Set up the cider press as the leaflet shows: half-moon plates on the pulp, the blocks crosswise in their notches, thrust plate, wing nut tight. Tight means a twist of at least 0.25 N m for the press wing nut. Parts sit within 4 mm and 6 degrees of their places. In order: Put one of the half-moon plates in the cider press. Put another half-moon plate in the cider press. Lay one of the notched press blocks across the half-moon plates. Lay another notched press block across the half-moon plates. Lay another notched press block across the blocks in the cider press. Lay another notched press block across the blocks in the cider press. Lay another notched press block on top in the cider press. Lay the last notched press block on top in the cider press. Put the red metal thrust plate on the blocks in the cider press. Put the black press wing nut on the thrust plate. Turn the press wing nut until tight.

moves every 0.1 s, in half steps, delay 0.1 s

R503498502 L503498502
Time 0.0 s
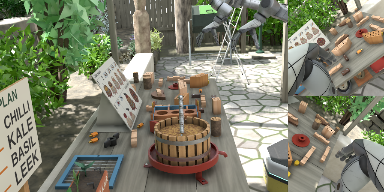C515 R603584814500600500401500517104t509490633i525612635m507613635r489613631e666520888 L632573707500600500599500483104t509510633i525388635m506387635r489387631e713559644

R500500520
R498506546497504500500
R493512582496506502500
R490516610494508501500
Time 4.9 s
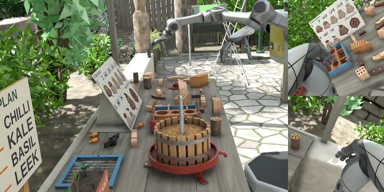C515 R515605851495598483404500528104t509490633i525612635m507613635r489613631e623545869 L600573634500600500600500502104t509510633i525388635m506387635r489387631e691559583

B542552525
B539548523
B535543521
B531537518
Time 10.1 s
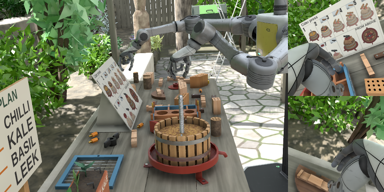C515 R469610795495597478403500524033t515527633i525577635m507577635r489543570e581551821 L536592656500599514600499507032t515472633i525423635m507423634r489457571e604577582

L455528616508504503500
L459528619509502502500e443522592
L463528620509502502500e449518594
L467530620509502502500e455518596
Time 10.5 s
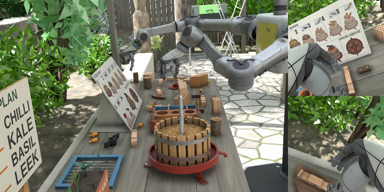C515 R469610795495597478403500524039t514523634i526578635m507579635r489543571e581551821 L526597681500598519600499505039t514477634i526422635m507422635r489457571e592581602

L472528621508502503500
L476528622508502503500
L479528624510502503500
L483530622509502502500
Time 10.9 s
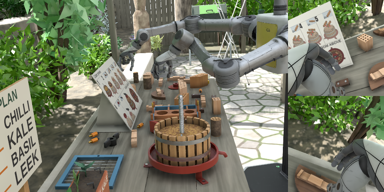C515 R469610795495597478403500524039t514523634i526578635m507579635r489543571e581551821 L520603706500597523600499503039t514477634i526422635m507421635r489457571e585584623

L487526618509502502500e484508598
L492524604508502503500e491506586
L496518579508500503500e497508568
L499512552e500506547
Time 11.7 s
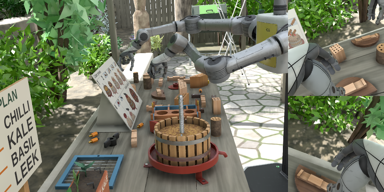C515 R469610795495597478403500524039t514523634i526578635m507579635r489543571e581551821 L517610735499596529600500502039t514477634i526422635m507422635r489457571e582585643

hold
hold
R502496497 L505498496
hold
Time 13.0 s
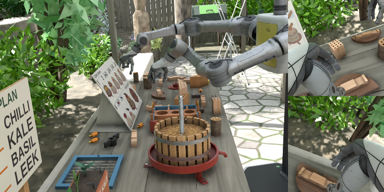C515 R468620794495597478403500524039t514523634i526578635m507579635r489543571e580556818 L517620734500596529600500502039t514477634i526422635m507422635r489457571e584591642

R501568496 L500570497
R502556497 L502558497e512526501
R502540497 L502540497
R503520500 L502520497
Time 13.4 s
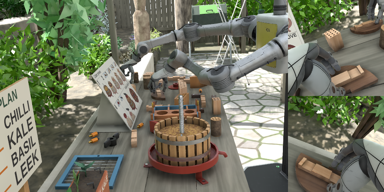C515 R468632794495597478403500524039t514523634i526578635m507579635r489543571e579563816 L516632734499596529600500502039t514477634i526422635m507422635r489457571e587596642

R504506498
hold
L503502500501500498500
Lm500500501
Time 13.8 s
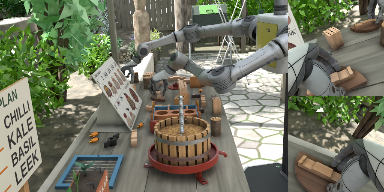C515 R468633794494597478403500524039t514523634i526578635m507579635r489543571e578564816 L516633734499596529600501502039t514477634i526422635m507421635r489457571e587597642

hold
R504500498 L503488500
L502472497
L501464488
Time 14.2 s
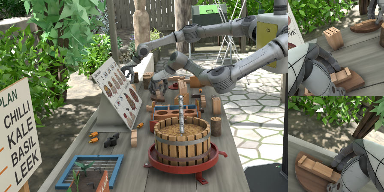C515 R468633794494597478403499524039t514523634i526578635m507578635r489543571e579564816 L516631734499596529600500502039t514477634i526422635m507421636r489457571e587596642

L500470477500502500500
L498484469
Rm500500501 L496494465
L497506468
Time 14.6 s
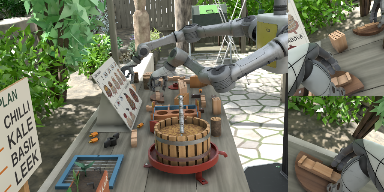C515 R468633794494597478403499524039t514523634i526578635m507578635r489543571e579564816 L516627728500596529600500501039t514477634i526422635m507421636r489457571e586595637

L499516472
L500526483
Rm500501501 L502532491
L501524498
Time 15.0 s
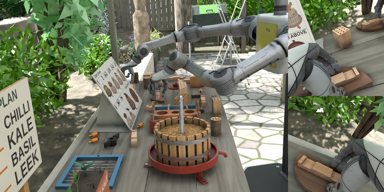C515 R468633794494597478403499524039t514523634i526578635m507578635r489543571e579564816 L515632725500596529600500501039t514477634i526422635m507421636r489457571e588598635

hold
hold
hold
L503488500m500499501e493486500
L502472497500502497500
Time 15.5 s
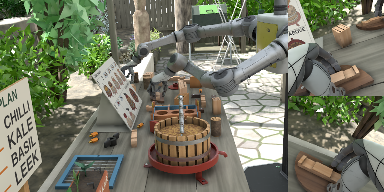C515 R468632794494597478403499524039t514523634i526578635m507579636r489543571e579564816 L515633725499596529600500501039t514477634i526422635m507422635r489457571e588597635

Rm500501500 L500468487
L498478476501504498500
L497496470
L498512473501504498500
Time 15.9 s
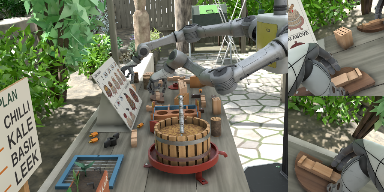C515 R468633794494597478403499524039t514523634i526578635m507578635r489543571e579564816 L515628722501596529600499499039t514477634i526422635m507421636r489457571e587595631

L500526483
L500532493
L503522500
hold
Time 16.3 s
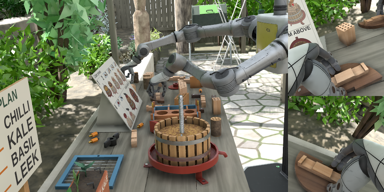C515 R468633794494597478403499524039t514523634i526578635m507579635r489543571e579564816 L514632719502595530600499498039t514477634i526422635m507422635r489457571e589597630

hold
hold
R502502497t500503500i500497500m500497500 L504508498500500500500t501496500i500503500m500502501
Rt501506500i500493500m500493500 Lt501493500i500507500m500506501
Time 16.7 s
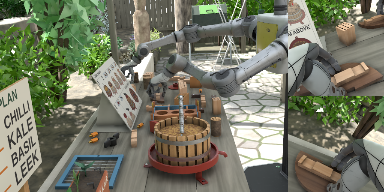C515 R468633794494597478403499524039t514523634i526578635m507579635r489543571e578564816 L514633719501596529600500498038t514476634i526422635m507422635r489457571e589598630

R504502495t501509500i500490500m500490500 Lt502490500i500509500m500509501
R504502495t502510500i500490500m500489500 Lt502490500i500510500m499511500
Rt501508501i500495500m500496501 Lt501496500i500505500m499511500
Rt500497500i500496500m500496501 Lt500502500i500504500m499505500
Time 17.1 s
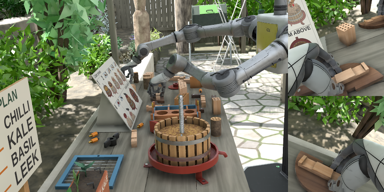C515 R468633794494597478403499524020t515532635i526567636m507568635r489543571e578564816 L514633719500596529600501498020t516467635i526432636m507431635r489457571e589598629

Rt500504499i499496499m499498500 Lt500499500i500501500m500499501
Rt502518494i498490497m499492497r500501498 Lt501485496i499507498m499504498r500500498
Rt503532488i498486494m499488494r500500497 Lt503472490i498513495m499510496r500500497
Rt504534486i498484494m499487494r500500497 Lt504465485i497518493m499516494r500500497
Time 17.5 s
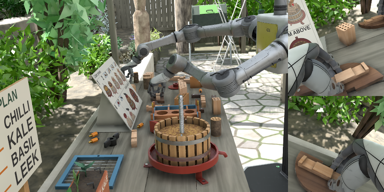C515 R468633794494597478403499524017t516532634i525566635m507566634r489544570e578564816 L514633719500596529600500498018t516466634i526433636m507432634r489456570e589598629

R502498497t504534486i497482493m499486494r500500497 L503504500t504467485i497518493m499515494r500500497
R502480497t503533486r500500497 L503484500t503467486r500500497
R502456497t503533486r500500497 L503460500t503468486r500500497
R504424498t503529488i498484494m500488495r500501497 L502430497t503471488i497517494m499513495r500499497e482460497
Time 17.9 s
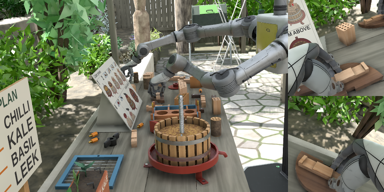C515 R467631794494597478403500524016t516534634i525566635m506566634r489544566e578564816 L514632719501596529600500498016t516465634i526433635m507433634r489456566e589597629

R507404498t502524491i498486495m500490496r500501497 L504414495t502471488i497516494m500512495r500499497
R514402491t502526491i498485495r500501497 L502414487t502476491i498514495m500510496r500499497
R522412484t502528489i498484494m499488495r500501497 L499424474500502500500t502474490i498515495m500511496r500499497
R532418474500500497500t502527490m499489495 L494432458499506502500t502474490
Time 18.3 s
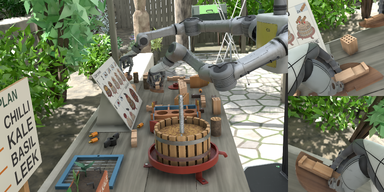C515 R469612792494597478403499524016t516533634i526566635m507566634r489545562e581551820 L514614717501596529600500497016t516465634i526433635m507433634r489455562e585588627

R542420467t502526491i497485495m499490496r500501499 L492436447500508503500t502474490r500499498
R557420458t501525491i497486495r500501499 L491444428500510503500t502475491i497514495r500499499
R568422449500502497500t501524491 L489448414500512503500t501477491e510466433
R578420439t501524491i498486495m500491496 L485450394502514504500t501477492m499510496
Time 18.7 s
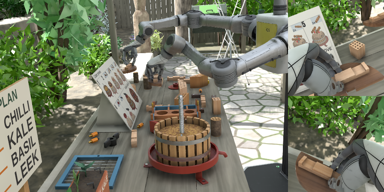C515 R480597784495597478403500525016t516533634i526566636m506566634r489546560e587540826 L511603703501596529600502490016t516465634i526433636m508433634r489454560e586581615

R583418435t501523492 L483450382501514506500t501478492i498513496
R582420437498500496500t501524491 L483452380501514506500t501476491i498514495
R578426443498502496500t501524491 L484452391502514504500t501476491
R562442454t501524491e511464498 L487462410500512503500t501476491m499511496
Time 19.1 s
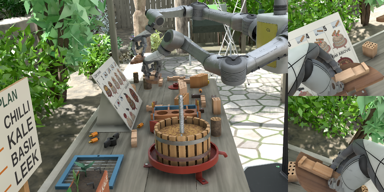C515 R494583773495597478403501526016t516533634i526566636m507566634r489546560e592531829 L508595683500596529598505481016t516465634i526433636m507433634r489454560e590577602

R545458466t501524491m499490496 L492474437500508503500t501476491
R524476481t501524491 L496486465t501475491
Rt501524491 Lt501475491m499511495
Rt501524491m500490496 Lt501476491
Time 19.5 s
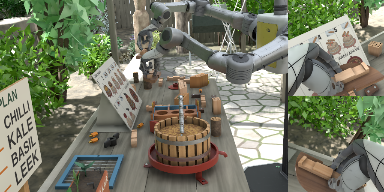C515 R501576768496597478404502527016t516533634i526566636m506566634r489546560e595526830 L506590671500595530597507477016t516465634i526433635m507433635r489454560e594573594

Rt501524491 Lt501476491
Rt501524491 Lt501476491 B500501501
Rt501524491 Lt501475490 B502506504
Rt500524491 Lt501475490 B506516509
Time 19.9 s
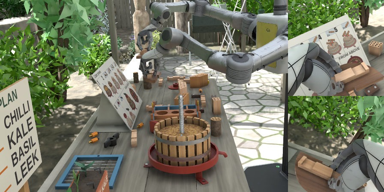C515 R501576767496597477404502526016t516533634i526566636m507566634r489546560e594525828 L506590671500596530597507477016t516466634i526433635m507433634r489454560e594573593

Rt500524491 Lt501475490 B511528515
R500496487501500498500t500524491 Lt501474490i497514495 B516539521
Rt500524491 Lt501474490m499511495 B519548527
Rt500524491 Lt501473490i497515495 B521556532
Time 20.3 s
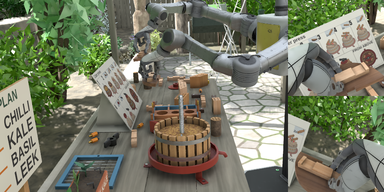C515 R495576745498597477402503522016t516533634i526566636m507566634r489546560e587525814 L505590649499596530598507482016t516466634i526433635m507433634r489454560e596573580

Rt500524491 Lt501473490 B523562535
Rt500524491 Lt501472489m499512495 B524564536
Rt500524491 Lt501473489 B524564536
Rt500524492 Lt501473490m500511495 B523562535
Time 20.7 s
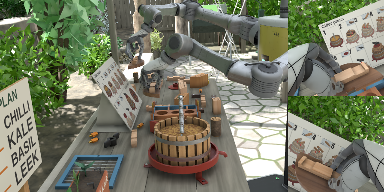C515 R486576693501597478401503511016t516533634i526566636m507566634r489546560e568525770 L506590599496595530600507493016t516466634i525433636m506433634r489454560e606573537

Rt500524492 Lt501474490 B521558532
Rt500524492 Lt501474490 B519551528
Rt500523492 Lt500474490 B516541523
Rt500523492m499491497 Lt500474491i498514495 B512530518
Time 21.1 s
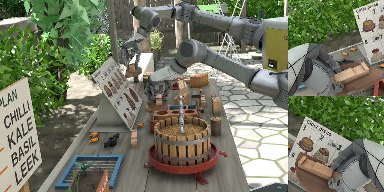C515 R484576654502598478400503503016t516533634i526566636m507566634r489546560e559525738 L511590562493595529600507501016t516466634i526433636m507433634r489454560e615573509

Rt500523492 Lt500474491m499510496 B507518511
Rt500522492 Lt500475491
Rt500522492 Lt500475491i498513495
R502498507t499522492i498487495 Lt500476491
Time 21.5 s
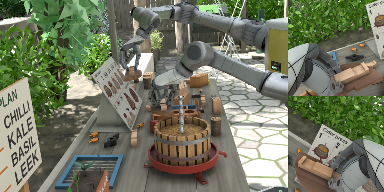C515 R483576646503597478400503501016t516533634i526566636m507566635r489546560e557525730 L513590555493595529600507503016t516466634i526433636m507433634r489454560e618573503

Rt499522492 Lt500476491
Rt499522492 Lt500475491
Rt500523492 Lt500474490
Rt500524491i497486495m500491496 Lt500474490
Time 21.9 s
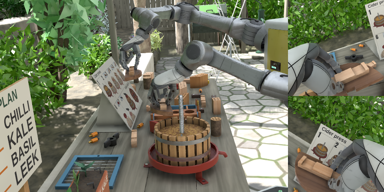C515 R483576646503597478400503501016t516533634i526565635m507566635r489546560e557526730 L512590555493595529600507503016t516466634i526433635m507433634r489454560e618573503

Rt500524491 Lt500474490i497514495
Rt499524491 Lt500474490
Rt499524491 Lt500474490m499511495
Rt499525491 Lt500474490
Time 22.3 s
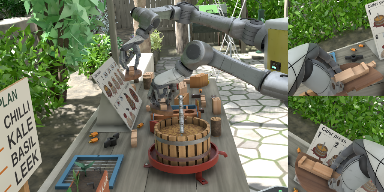C515 R483576647503597478400503501016t516533634i525566636m507566635r489546560e557525731 L513590555493595529600507503016t516466634i525433635m507433634r489454560e618573503

Rt499525491 L503480492t500473490
Rt499525491 L502456487500502500500t500473490i498515495
Rt499525491 L503430480500504503500t500473489
Rt499525491 L503416472500504503500t499473489
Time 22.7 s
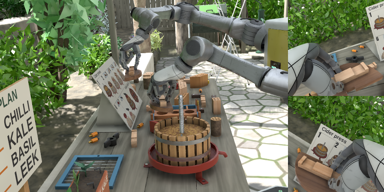C515 R483576647503597478400503501016t516533634i525566636m507566635r489546560e557525731 L512583553493595529600507501016t516466634i525433636m506433634r489454560e617569502

Rt499525491 L504420465500504503500t499473490
Rt499525491 L502430461t499474490
Rt499524491 L501446456500504503500t499474490
Rt499524491 L500460450500506503500t499474491i498514495
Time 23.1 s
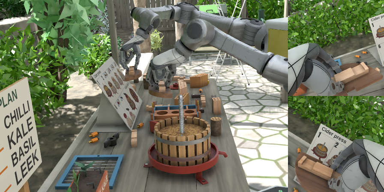C515 R483576647503597478400503501016t516533634i525566636m507566635r489546560e557525731 L512569545492595529600509499016t516466634i525433636m506433634r489454560e617560501

Rt499525491 L500480440500508503500t498475491
Rt499525491 L500498430500510503500t498475491m500510496
Rt499525491 L501526426500510503500t498475491
Rt499525491 L501548431499508504500t498475491
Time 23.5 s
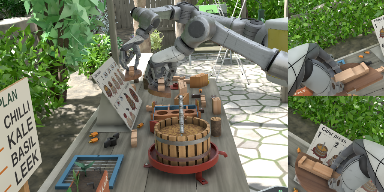C515 R483576647503597478400503501016t516533634i525566636m507566635r489546560e557525731 L511569532492595530599510492016t516466634i525433636m507433634r489454560e620560499

Rt499525491 L502558441499506504500t498475491
Rt499524491 L504556455500506503500t498475491
Rt499524491 L506558469t498476491
Rt499524491 L509566482502502501500t498476491i498513495
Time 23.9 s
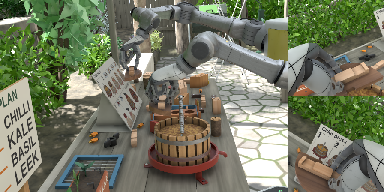C515 R483576646503597478400503501016t516533634i525566636m507566635r489546560e557525731 L511579523492595531599512488016t516466634i525433636m507433634r489454560e623564497

Rt498525491m499490496 L515564494t497475491e516534495
Rt498525491 L519552504t497475491
Rt498525491 L517528508499500502500t498474490i498514495
Rt498525491 L511512506t498473490m499511496
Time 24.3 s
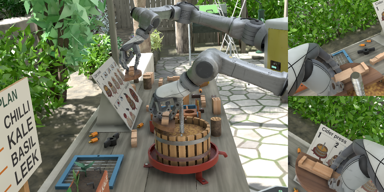C515 R483576646503597478400503501016t516533634i525566636m507566635r489546560e557525731 L514592522491595531598513487016t516466634i525433635m507433634r489454560e628572495

Rt498524491 Lt498473490m499511495
Rt498524491 Lt497474490
Rt498524491 Lt497474490
Rt498525491 Lt497474490
Rt498525491 Lt497473490
Rt498524491 L503494502t497473490
Rt498524491 Lt497473490
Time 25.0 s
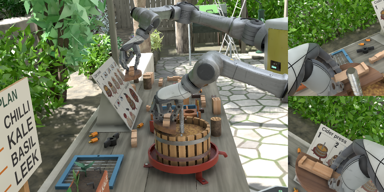C515 R483576646503597478400503501016t516533634i525566636m507566635r489546560e557525731 L514593522491595531598513487016t516466634i525433635m507433634r489454560e628573495

Rt498524491 Lt497473490
Rt498524491 Lt497473490
Rt497525491 Lt497473490
Rt497525491 L504498501t497474490
Rt497525491 L509500502t496474490
Rt497524491 L510500503502502501500t496473489
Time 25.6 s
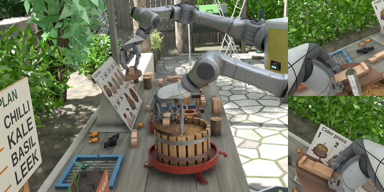C515 R483576647503597478400503501016t516533634i525566636m507566635r489546560e557525731 L514592523491595531598513487016t516466634i525433635m507433634r489454560e628573495

Rt497524491 L510500503t496473489
Rt497524491 L512500504503502502500t496473489
Rt497525491 L512500504t496473489
Rt497525491 L512500504500500503500t496472489i498515495m500512495
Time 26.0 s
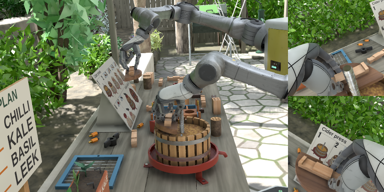C515 R483576647503597478400503501016t516533634i525566636m507566635r489546560e557525731 L516593524491594532598514486016t516466634i525433635m507433634r489454560e630574494

Rt497524491 L512500504500500503500t496472489
Rt497524491 L510502503t496472489
Rt497524491 L507504500502500501500t496472489m499511495
Rt497524491 L504506501t496473490i498514495
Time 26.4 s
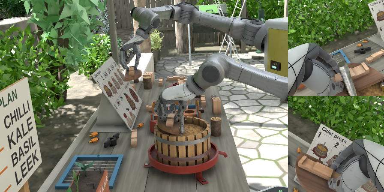C515 R483576647503597478400503501016t516533634i525566636m507566635r489546560e557525731 L517594524490594532598515486016t516466634i526434635m508433634r489454560e632576493

Rt496524491 L504508501t496474490i498513495
Rt496525491 L507508500t495475490
Rt496525491 L507508500t495475491m499510496
Rt496524491 L504508501500502497500t495475491
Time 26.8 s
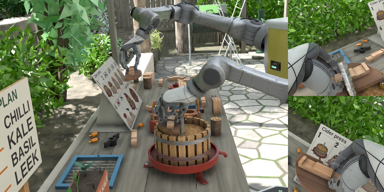C515 R483576647503597478400503501016t516533634i525566636m507566635r489546560e557525731 L518596524489594532598516487016t516466634i527434635m508433634r489454560e633577493

Rt496524491 L502508501500502493500t496474490m499511496
Rt496524491 L499508502500500490500t496474490
Rt496524491 L498508499498500489500t496474490
Rt496525491 L500508500497500490500t496474490
